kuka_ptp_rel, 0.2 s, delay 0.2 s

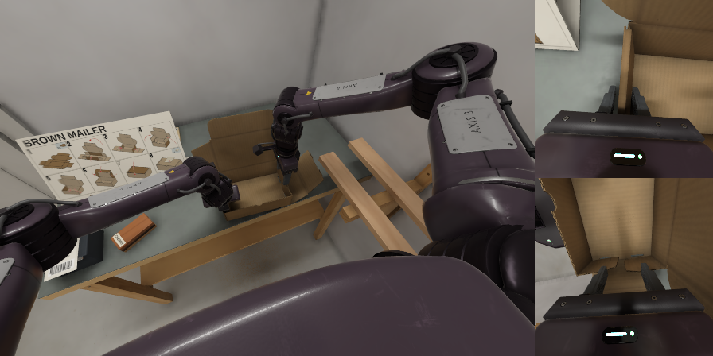R joints 98 39 -122 91 -63 5 56, 512 -228 87, 1 0 -100, 100 -7 1, 60. L joints 69 15 -97 84 -61 -41 147, 519 -5 27, 42 -2 -91, -7 -100 -1, 29. Torso joints 750. Base. Head -20 54. Camera 124 -27 671, 54 -20 -81, -34 -94 0

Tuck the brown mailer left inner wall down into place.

R: PTP_REL {A1 0.00, A2 0.05, A3 -0.01, A4 0.00, A5 0.03, A6 0.01, A7 -0.05}
R: GRIP(60.4)
L: PTP_REL {A1 0.02, A2 -0.13, A3 -0.10, A4 0.01, A5 -0.10, A6 -0.21, A7 0.04}
L: GRIP(7.6)
